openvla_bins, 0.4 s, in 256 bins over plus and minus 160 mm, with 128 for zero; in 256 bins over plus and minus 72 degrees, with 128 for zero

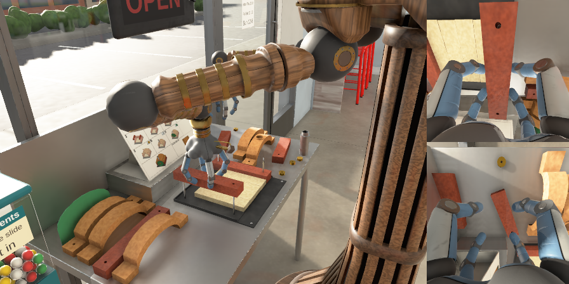R 42 -154 1772, 4 90 43, 25 41 -88, 93, tips 0 -57 179, 56 -1 178, -1 56 178, -57 0 179. L -24 129 1237, 8 87 49, 26 46 -85, 74, tips 0 49 178, 46 -1 177, 2 -45 177, -46 2 178. Base. Camera 787, -4 -90 -43

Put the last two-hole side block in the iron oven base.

128 128 128 128 128 128 122 128 128 128 128 128 128 128 128 128 128 128 128 128 152 138 128 128 128 77 128 128 128 128 128 128 128 128 128 128 128 128 128 128 128
